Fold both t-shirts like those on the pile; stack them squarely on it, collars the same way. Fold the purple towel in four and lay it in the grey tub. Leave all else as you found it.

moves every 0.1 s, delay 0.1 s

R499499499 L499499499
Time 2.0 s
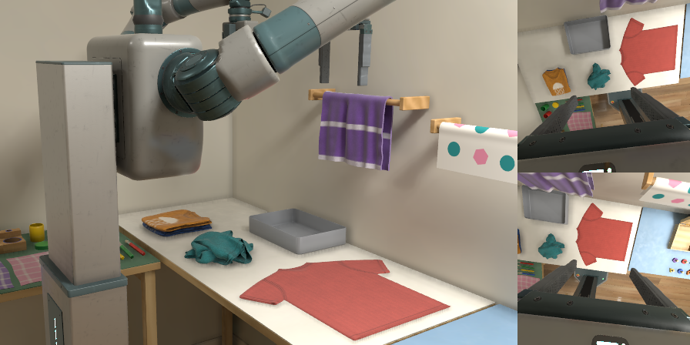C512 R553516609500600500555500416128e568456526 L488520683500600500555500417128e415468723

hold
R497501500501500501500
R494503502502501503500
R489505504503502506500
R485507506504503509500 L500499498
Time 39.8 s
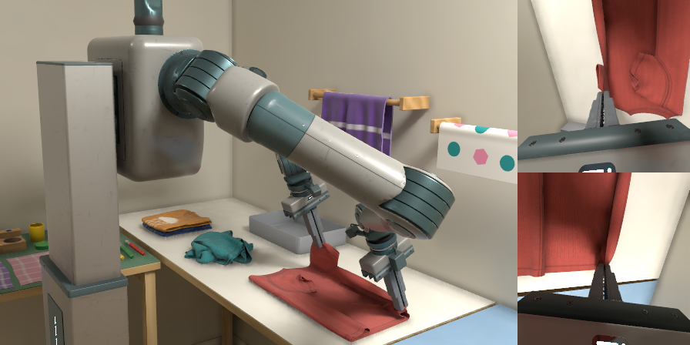C512 R588648577534591522576460550003e564558482 L545631642533592522423539450004e495522693

R492498495504500493500 L475499484504500494500e506511490
R491499495504500494500 L475501485504500494500e506513490
R492499495504500494500 L475501485504500494500
R491499495504500494500 L476502486504500494500
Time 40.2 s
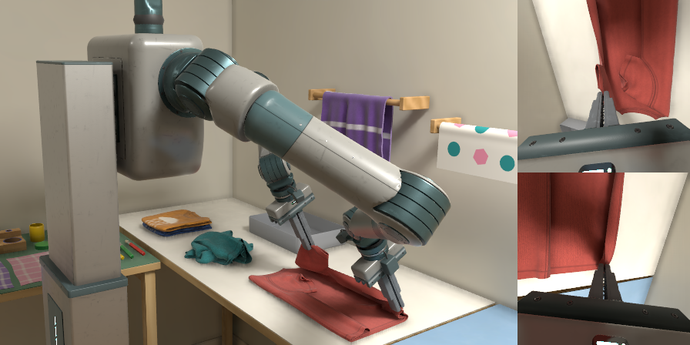C512 R585647575541588526573452548003e561559478 L537631636539588526426547452004e496525690

R491499495505500493500 L476504485504499494500
R491500495505500493500 L476507486504499494500
R491501496505500493500 L477510486505500493500
R492501496504500492500 L478511487505500493500
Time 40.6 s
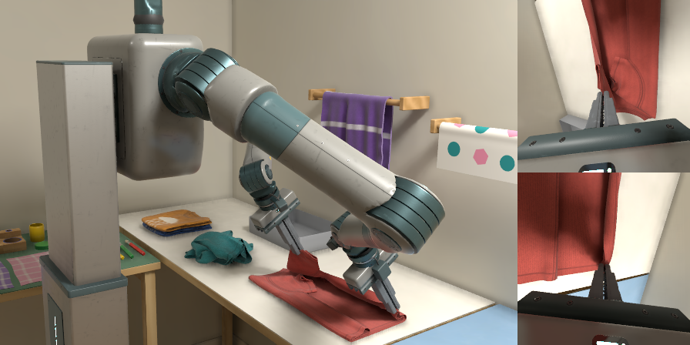C512 R582648573547582531569443545003e558561474 L529633631545584530430554454004e498532685

R492502496505500492500 L479514488505500493500
R493503496505500492500 L480515488505500493500e504532476
R494504497505500492500 L482518490505500493500e503532475
R495505497505500492500 L485520491505500492500e501533475
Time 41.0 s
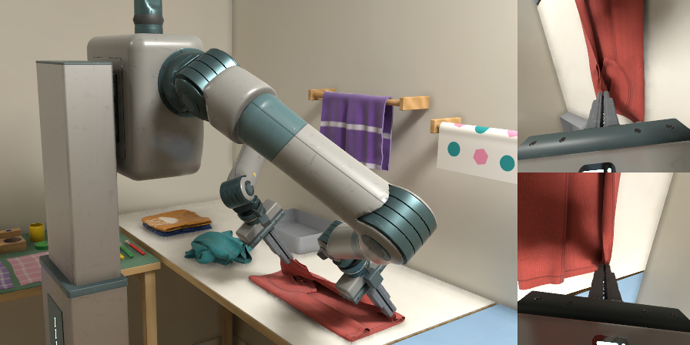C512 R580649572555576535563435542003e554564471 L522638627552578534435563458003e500544678

R495506498505500491500 L488523493505500492500e498534476
R496506498506500491500 L490524494505500492500
R496505499505500493500 L493521496504500493500
R497503499504500495500 L495516498503500495500e491525491
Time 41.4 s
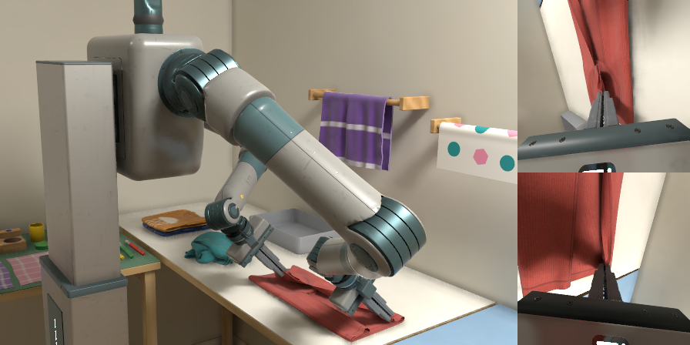C512 R579651571562568540556426537003e549568469 L518646624559570539441571462003e500555669

R498501500502500497500 L497509500502500497500e492517497
hold
R499499501
L499499500
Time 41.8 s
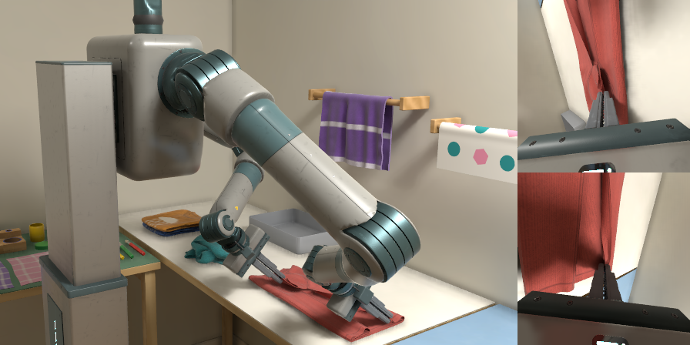C512 R579652571564565542554424535003e547570468 L517649624562567541444574463003e497562667

hold
hold
hold
L499500501
L500500501
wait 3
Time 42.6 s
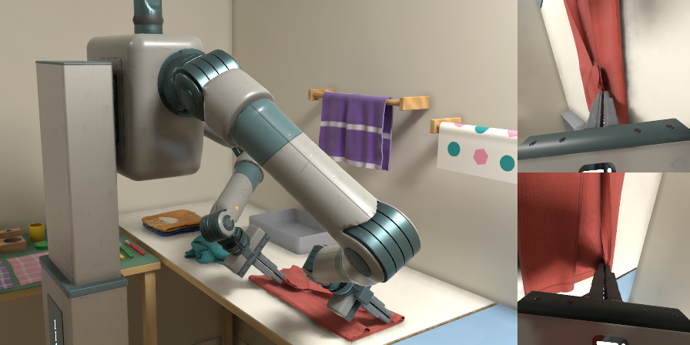C512 R579652571564565542554424535003e547570468 L518649624562567541443574463003e497562667

R498497499500500500510 L499498500500500500510e498502502
R496495498500500500521 L498497500500500500521e495504504
R493493496 L497495499
R490494494 L495494498
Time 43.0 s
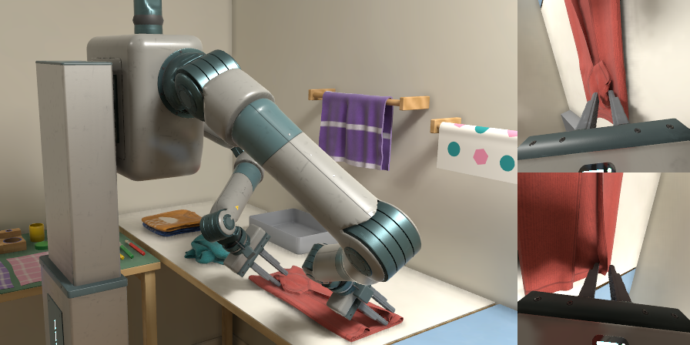C512 R578651570564564542554424535024e547570468 L518649624561568541443574463024e496563668

R488494493 L494495497500500499500
R487494492 L492496495
R486496492 L490498494
R486497492500500499503 L488498493500500500503
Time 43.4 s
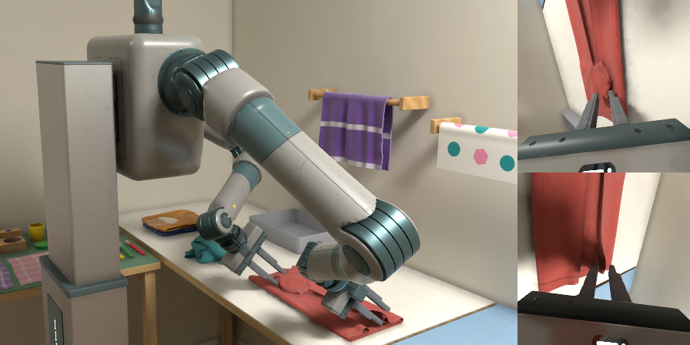C512 R574649568564565541554424535024e546569465 L516647623562567541444574463024e496564668

R487497493e499497496 L487498492
R488498492e499497496 L486498492
R489498493500500500500 L486499492
R489499493 L486499492
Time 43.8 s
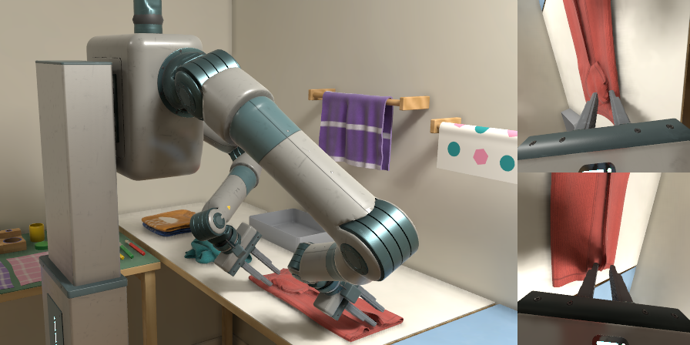C512 R570648565565564542553423535027e545568464 L511647620562567540443574463027e495566666

R490499495 L488499493
R492499496 L490499495
hold
hold
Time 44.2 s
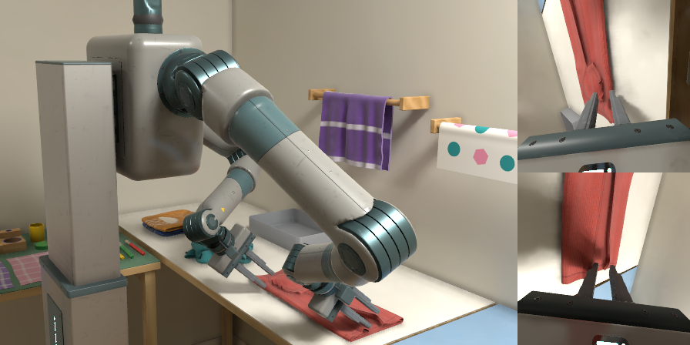C512 R567649563564564542554423535027e544568462 L508647618562567541443574463027e494569663

L499500500
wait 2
R499496500497498502500 L498497499498498500500
R499492500494496504503 L498493499496497501503
R500487501491494506500 L497490497492494503500
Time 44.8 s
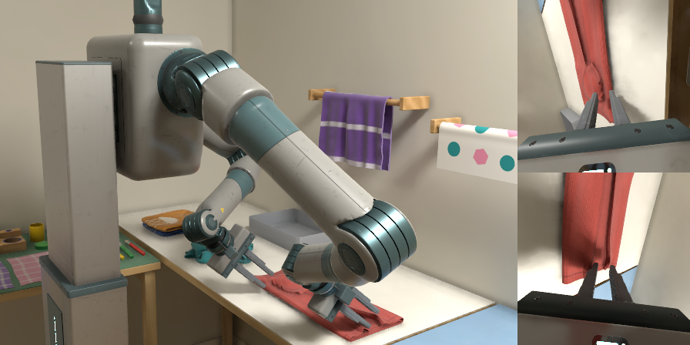C512 R567648563564565541554424536027e544567462 L508647617562568541444574463027e494570663

R500485503488493508500 L498487496490493504500e499491514
R501484504486491510500 L498486494489491505500e499491515
R501484504485491511503 L499486494489491505503
R500485504486491511500 L499487494488491505500
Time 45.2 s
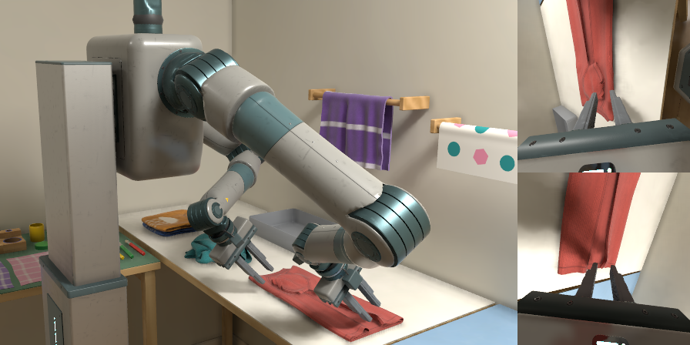C512 R568644564554575537557434550030e550561463 L507643616555574538444567451030e493568667

R500486505486491510500 L501488493488491505500
R500487506486490510500 L501489493488492505500
R501489507485490510503 L502491492488491505503
R501491507486490510500 L503493493489490505500
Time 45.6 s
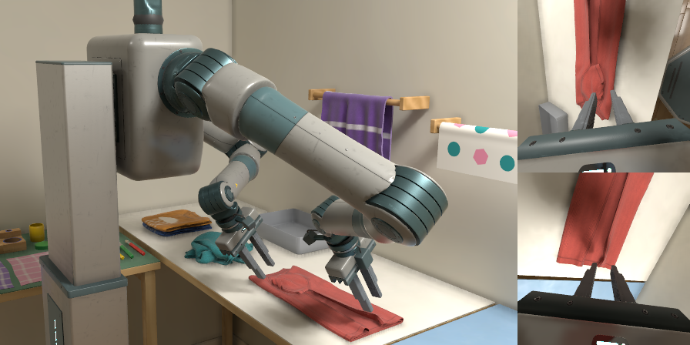C512 R568639565540587529557452566033e557554467 L507639613546583532446555436033e491566673

R501492508487489509500 L504494493489489504500
R502493508489486508500 L506495492489487504500
R503494510491484506500 L507495491490485504500e496503504
R503495512493483506500 L509495490490484504500e497504500
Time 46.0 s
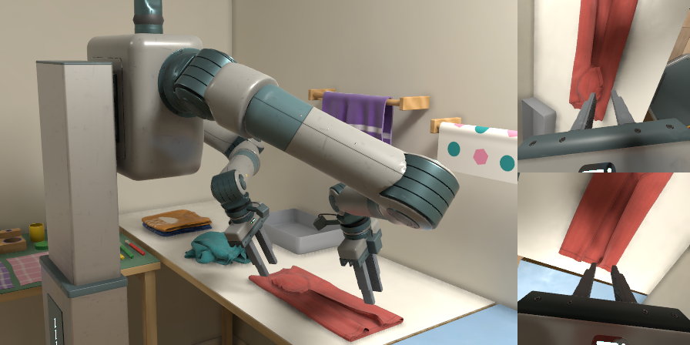C512 R569637568527595519551470580036e564551475 L509637611537589526453542423036e489566677

R503496514493483506500 L510496490491483504500e498505499
R504496515493482506500 L512496489491483504500e497506498
R504496517493482505500 L513497489491483503500e497507497
R504496518493482505500 L514497488490483503500
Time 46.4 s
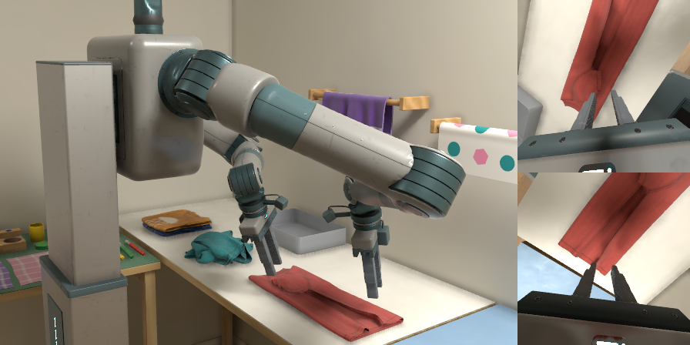C512 R571636572516598514535481592036e568548481 L513636607527594522468531410036e488568676

R503497518492483505500 L514498487490483503500
R503497518492483505500 L515497486490483504500
R501497518492483505500 L515497486491483504500
R499498518493482505500 L515498485491483504500
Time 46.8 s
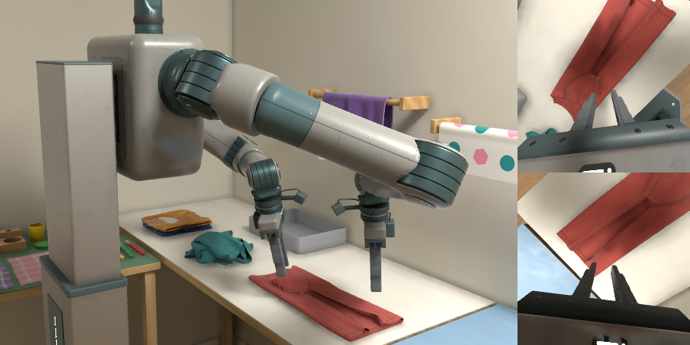C512 R572635578508599508515491598036e573547491 L518635603519597516486519403036e487571675

R497498517493482505500 L514499485491483503500
R496499517495482504500 L513499484492482503500
R494500517497482502500 L512500483494482503500
R493502519499481500500e505499523 L513501483495481503500
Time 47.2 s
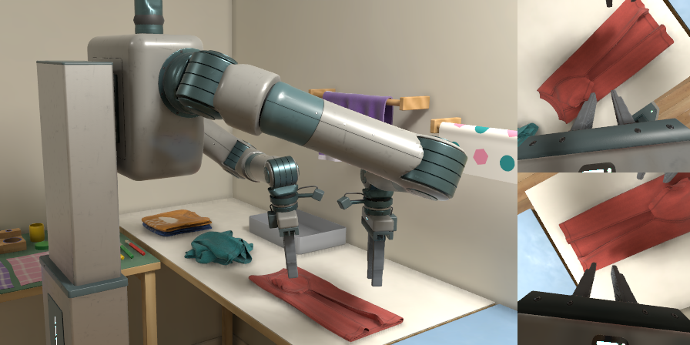C512 R572635585500600501494499600036e576547502 L524635598511599509507508401036e487575671

R491503520500481500500 L513503482496481503500
R490504521500481500500 L513505482496481503500
R488505523500481500500 L513506481496481503500
R487506524501481499500 L514507481496481503500e504507477
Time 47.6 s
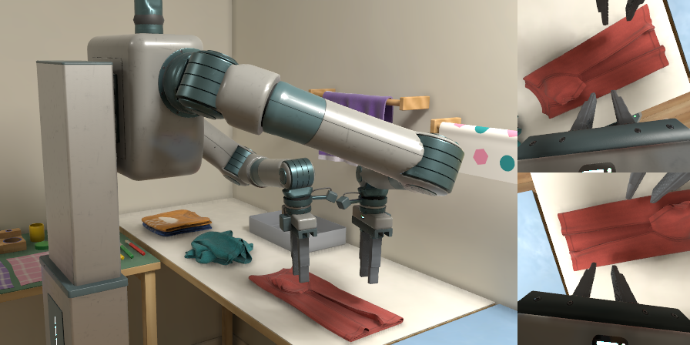C512 R570636591499600500471500596036e577547510 L529636591505600505529504404036e488578663

R486507524501481500500 L514507480496481502500e505506477
R487507520500484500500 L511507483497484502500
R490505515500488500500 L508505486498488501500
R493502510500493500500 L504503492
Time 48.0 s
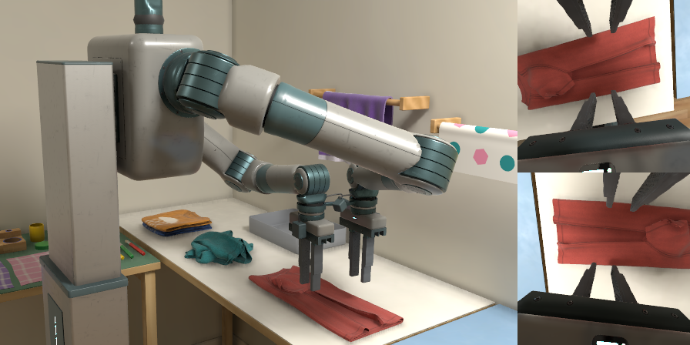C512 R566639599500600500450500587036e578549518 L533639584500600502550501413036e489581655

L501500496499497500500
hold
L499499500
hold
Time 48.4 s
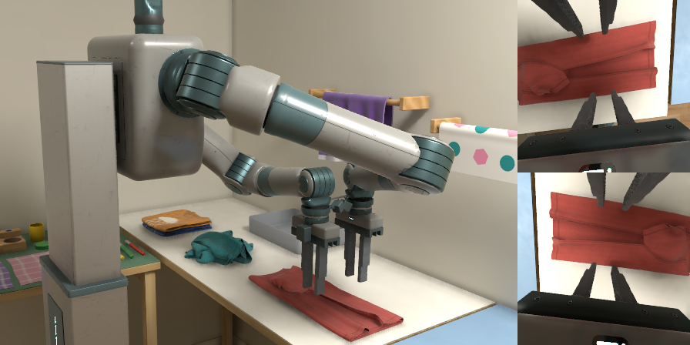C512 R564640602499600500445500584036e578549521 L535640582499600501555501416036e489582653

B500499500
B500491500
B500478500
B500462500
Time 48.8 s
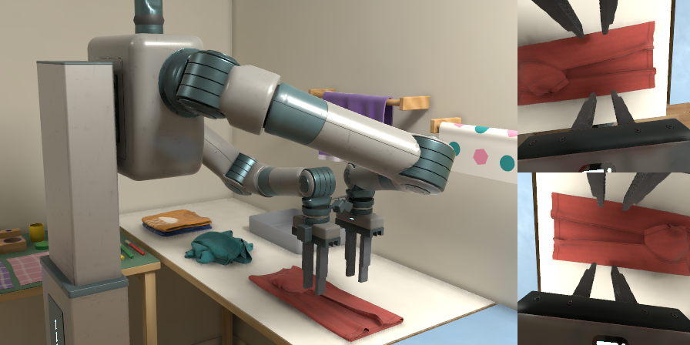C512 R565639601500600500445500584036e578549520 L536640581500600500555500416036e490582652

B500451500
R501500496501500500500 B500446500
B500449500
R498499501 B500458501
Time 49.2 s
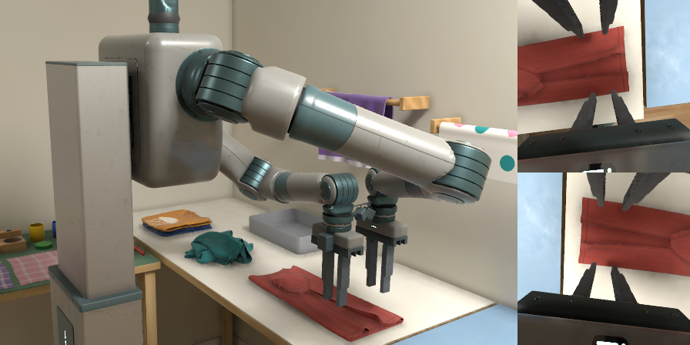C512 R577640583499600500445500584036e588549505 L547640563499600501555501416036e500582636

B500472501
B500487500
hold
hold
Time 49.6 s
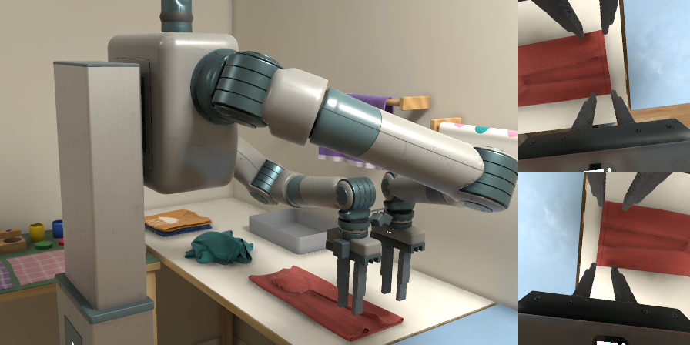C512 R582640575500600500445499584036e595549495 L553640555499600501555501416036e506582626

hold
hold
hold
hold
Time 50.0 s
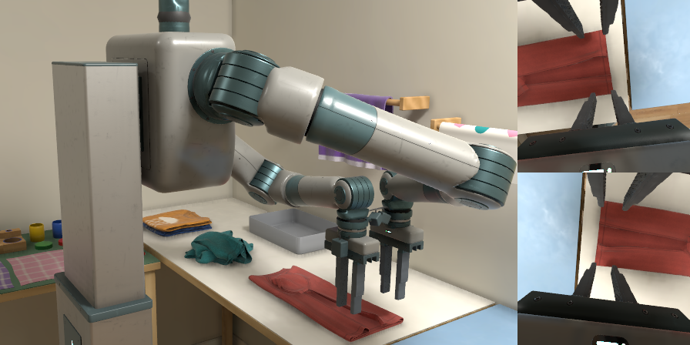C512 R582640575500600500445500584036e595549494 L552640556499600500555501416036e506582626

hold
hold
hold
hold
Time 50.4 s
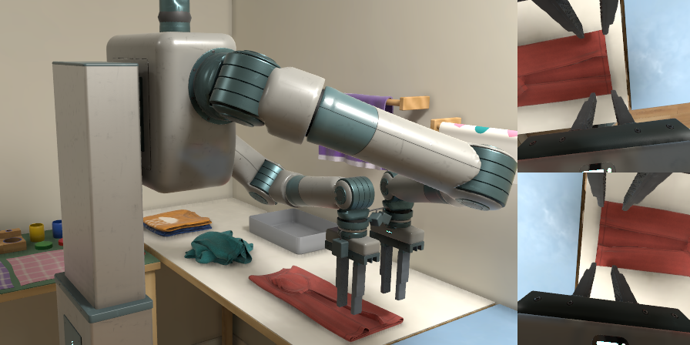C512 R582640575500600500445500584036e595549494 L552640556499600500555501416036e507582626

L499499500
R498500499 L499500500
R496508497 L500507500
R495516494 L501516499
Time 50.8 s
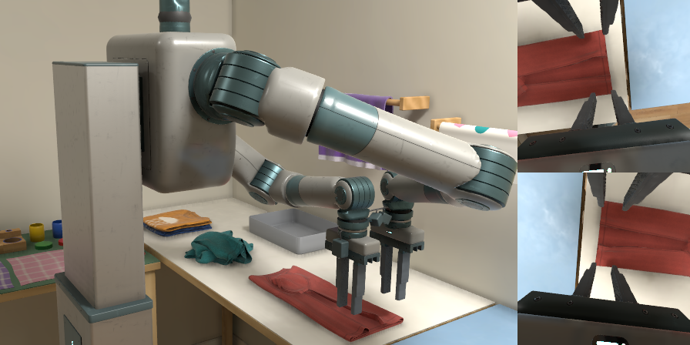C512 R582640575500600500445500584036e595549494 L553640556499600500555501416036e507582626

R495524494 L501523498
R496526496 L501526499500500499500
R497527498 L500526499
R498525499500501499500 L499526500
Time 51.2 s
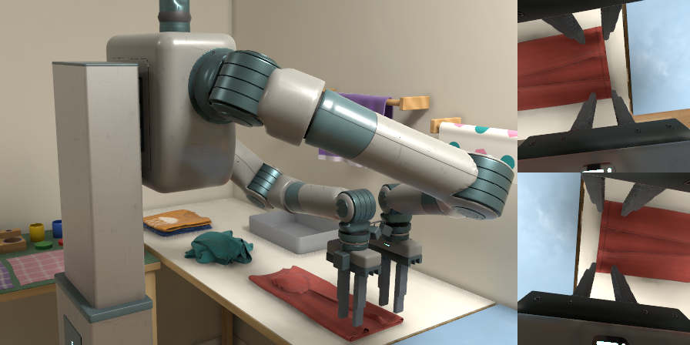C512 R581648573500600500445500584036e594553493 L553648555499600501555501417036e505584624

R499517500 L499517500
R499508500 L499508501
hold
hold
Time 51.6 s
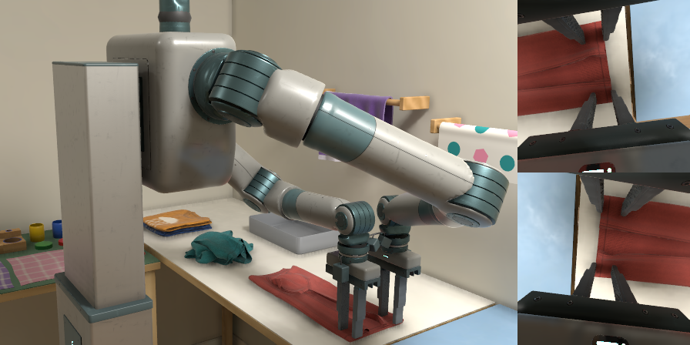C512 R581654573500600500446500584036e592557494 L553654555500600500555500416036e503586623

hold
L499500500
R499500500 L499501500
R499501500 L499502500
R499503500 L499502500
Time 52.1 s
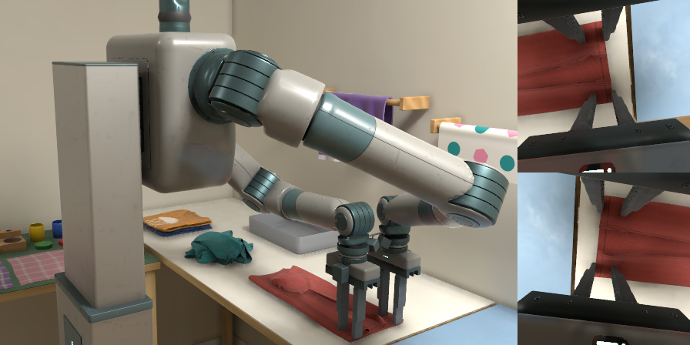C512 R581654573500600500446500584036e592557494 L553654555500600500555500416036e503586623

R498503500 L499502500
R498503500 L499503500
R499502500500500500494 L499502500500501500494
R498502501 L498502501
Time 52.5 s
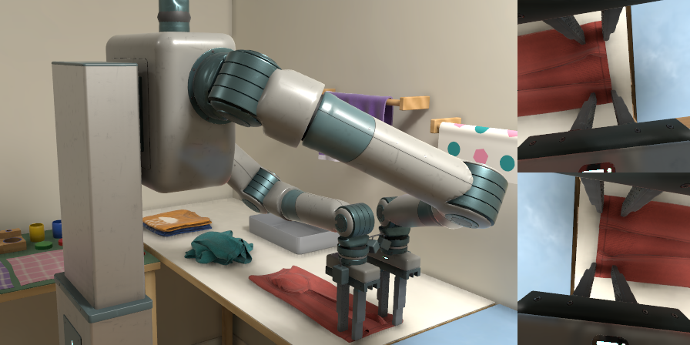C512 R580655573500600500446500584036e592557494 L553655555500600500555500416036e503587623

R497502502500500500490 L497501503500500500494
R497502503 L496502504
R496502504500500500492 L496502504500500500494
R496502504 L496502505
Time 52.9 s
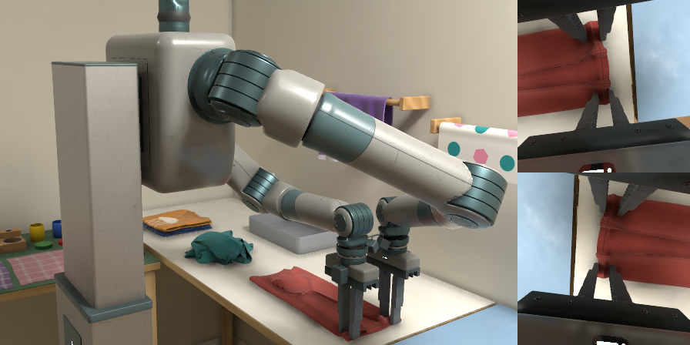C512 R580655573500600500446500584018e592557495 L553655555500600500555500416019e502587624

R496502504500499500494 L497502505500500500493
R496502504 L496502505
R496502504500500500494 L497502504500500500495
R496502504 L496502505
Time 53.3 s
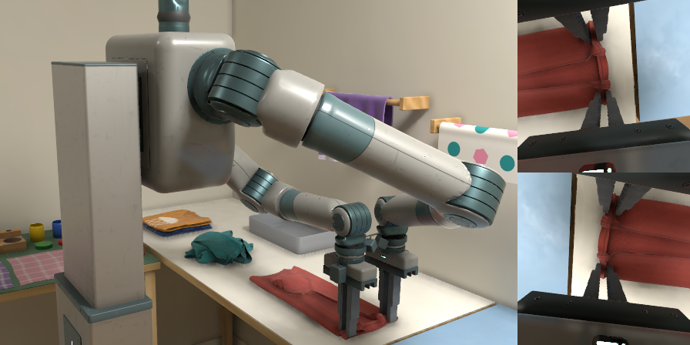C512 R579655575501600500445500584009e592558496 L552655557500600500555500416009e502587625

R496502503500500500495 L496502505500500500495
R496502503500500500495 L496503505
R496502503 L496502505
R496502503 L497502504
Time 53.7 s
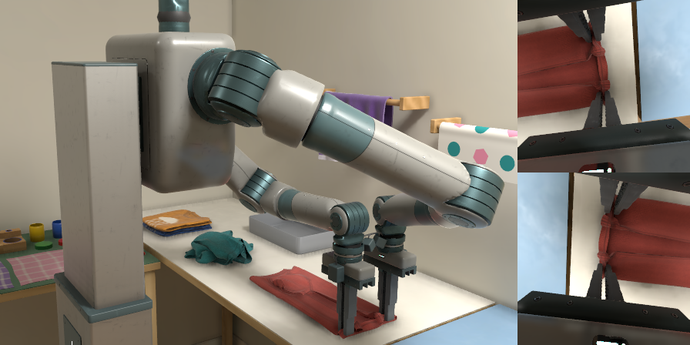C512 R579655576501600500446500584007e592558497 L551655558501600500555499416008e501587626

hold
hold
hold
R497497501 L498498502
R497491502500499501500 L498492504
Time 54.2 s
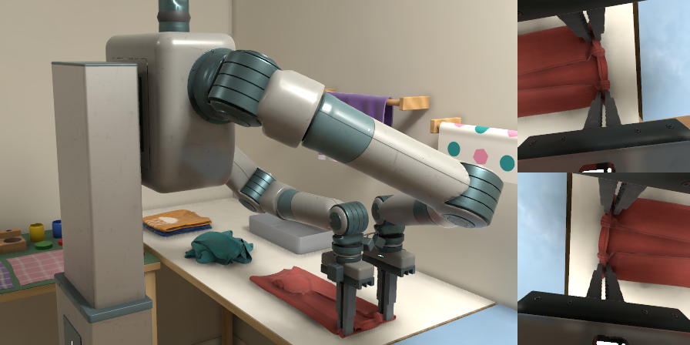C512 R579655576501600500446500584007e592558498 L551655558501600500555499416008e500588627

R496483503 L497483505501500501500
R495476505 L496475506
R494472506499500500500 L494471507499500500500
R493472508498500499500 L493471508498500499500
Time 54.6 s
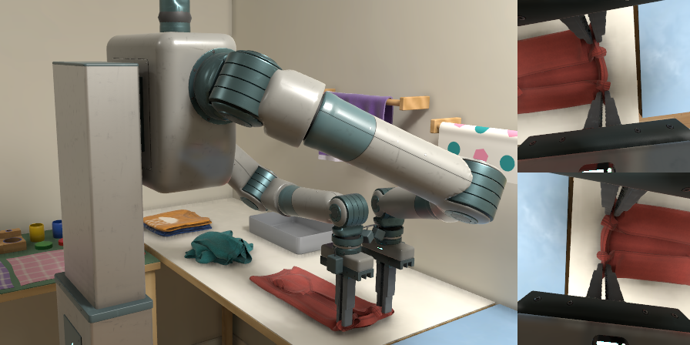C512 R577649577500600500445500584007e593556498 L550649560500600500555500416007e501586628

R492473509497500498500 L493472510497500498500
R491473511496500498500 L492474511497500498500
R491473512496500498500 L491475512497500498500
R491474513496500498500 L490475513497500498500e496493521
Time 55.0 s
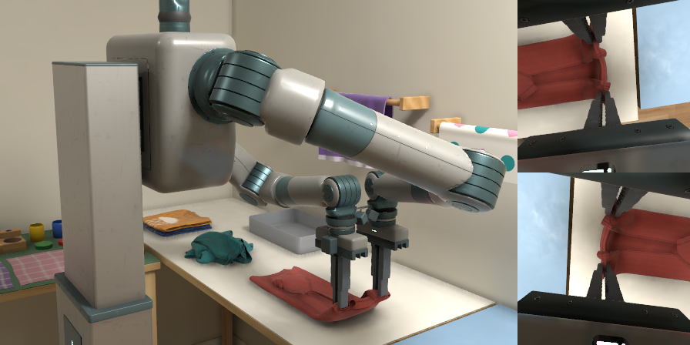C512 R575640581502600497445503584007e594552502 L548640563502600497555496416007e500585634

R490476514496500498500 L490476514497500498500
R489477515496500497500 L489477515497500498500
R488478516496500497500 L489478516496500498500
R487479517495500497500 L488479517496500498500
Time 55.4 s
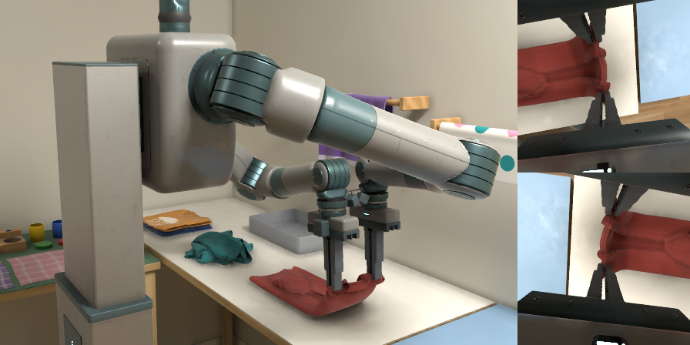C512 R572631585505600492445509583007e595549510 L545632568505600493555491417007e498583642

R487480518495500497500 L486480518496500498500
R488481519496500497500 L487482518496500497500
R488485516497500498500 L488486516496500498500
R491488512497500498500 L491489512497500498500
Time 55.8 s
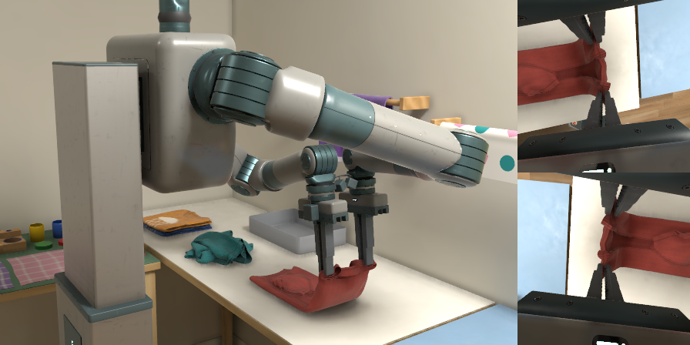C512 R568625592508599487446515583007e594546521 L541625574508599488554485417007e493582650

R494493506 L494494506
L497497503
hold
hold
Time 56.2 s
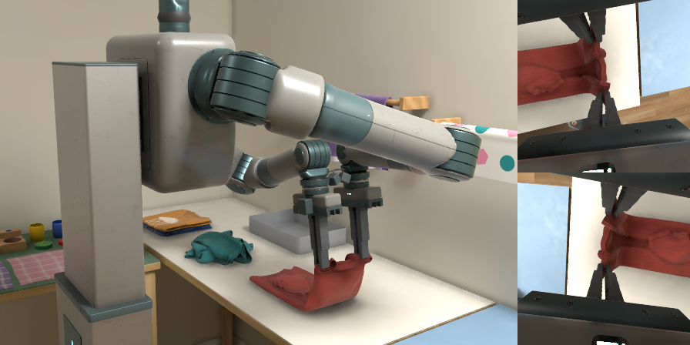C512 R566623594509598485446518582007e593545527 L539623577509599486554483418007e490582654

hold
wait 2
R499499500 L499499499
B500503500
B500512500
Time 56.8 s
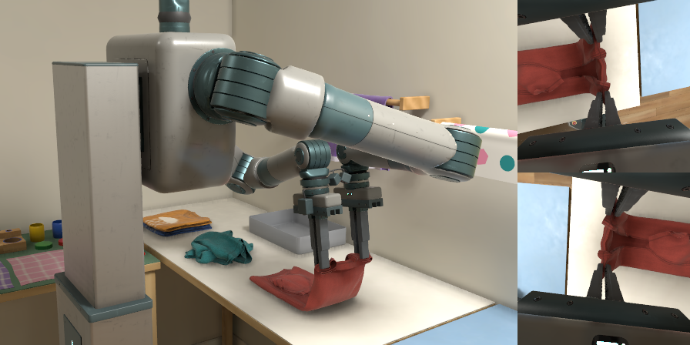C512 R566623594509598485446517582007e593545527 L539623577509599486554483418007e490581654

B500527500
B500541500
B500553500
B500560500
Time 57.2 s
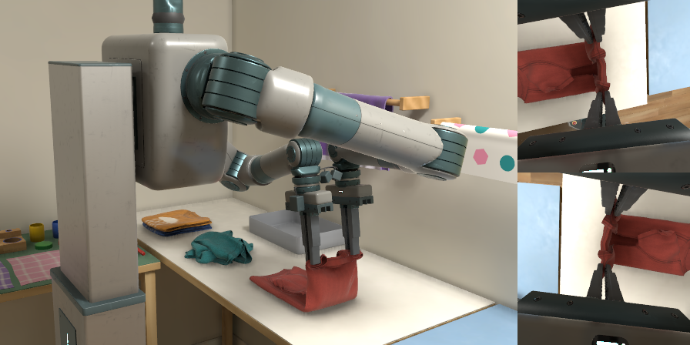C512 R560623604509599485446517582007e588545535 L533623586509599486554484417007e484581662

B500563500
B500561500
B500556500
B500546500
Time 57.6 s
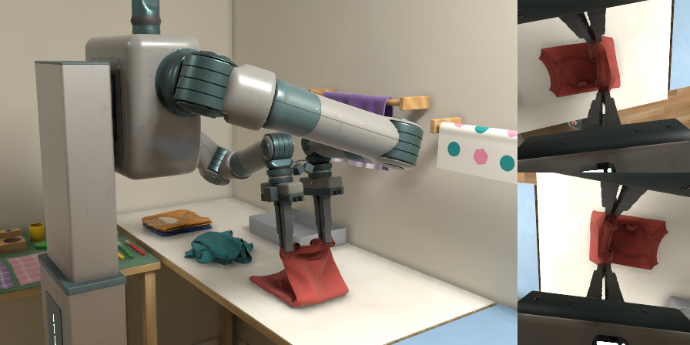C512 R545623626509598485446518582007e574545556 L518623609509599486554483418007e471582683

B500534500
B500519500
hold
hold
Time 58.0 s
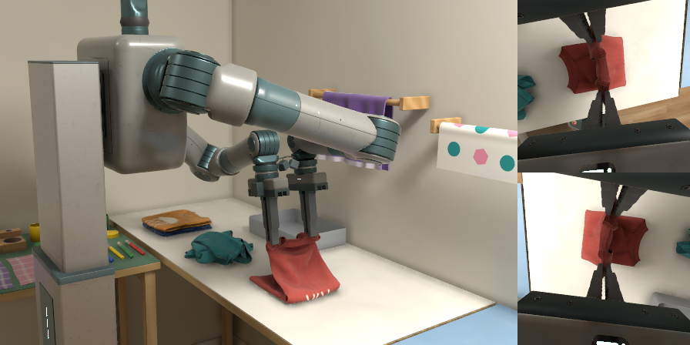C512 R538623637509598485446518582007e566545569 L511623619510598486554483418007e463582696

hold
hold
hold
hold
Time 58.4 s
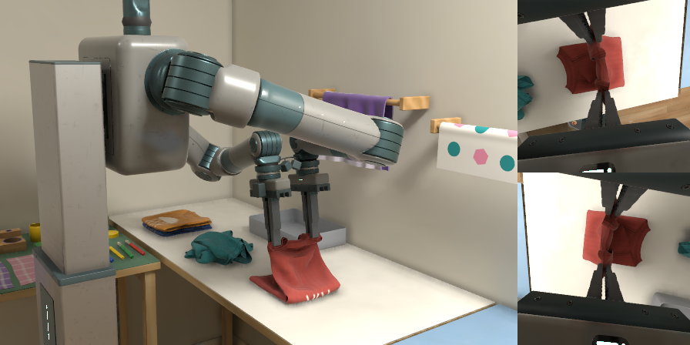C512 R539623635509598485446517582007e566545568 L512623618509599486554483418007e463582696

hold
hold
hold
R497501502499500499500 L497501502499500499500
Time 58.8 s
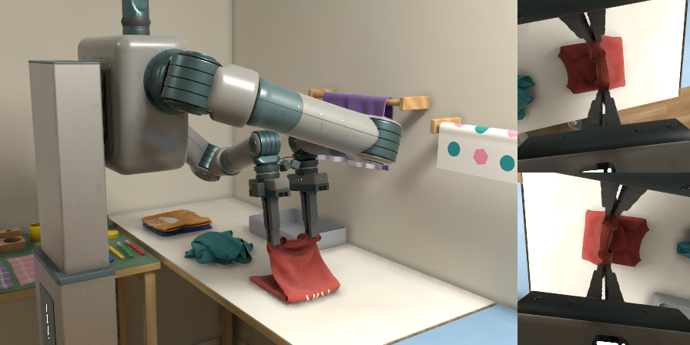C512 R539623636509598485446517582007e566545569 L512623618509599486554483418007e462582696

R495504505497500498500 L495504505497500498500
R491508509495500496500 L492507509494500496500
R490510511493500495500 L490510512492500495500
R489513512492500494500 L489513512491500494500
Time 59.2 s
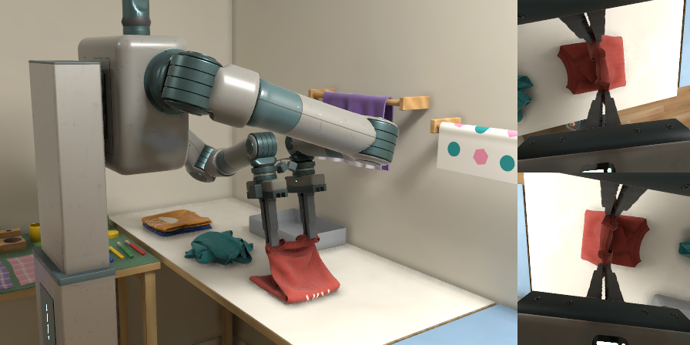C512 R538625638512598481447522582007e564545573 L511625620512598482554478418007e459583698

R489514512491500494500 L489514512491500494500
R490515511492500494500 L490515511492500494500
R491515510492500493500 L491515510492500494500
R493517510492500494500 L492517509491500494500
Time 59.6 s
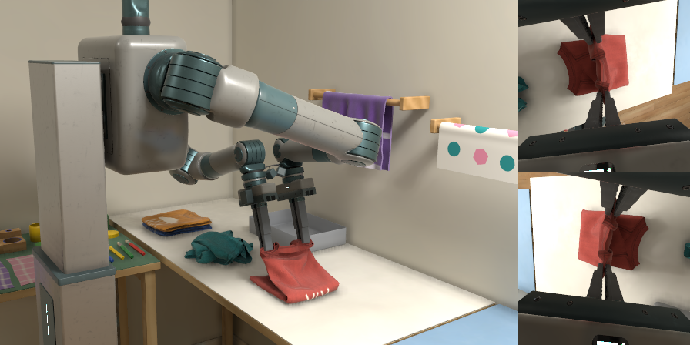C512 R534630642518594471448534579006e558548585 L507630625518594472552466421007e444586706

R493518509492500494500e478504534 L493518509491500494500
R494519508492500495500e478500534 L493519508492500495500
R494518507493500494500e478500532 L494519507493500495500
R495519506493500495500e477506527 L495519506493500495500
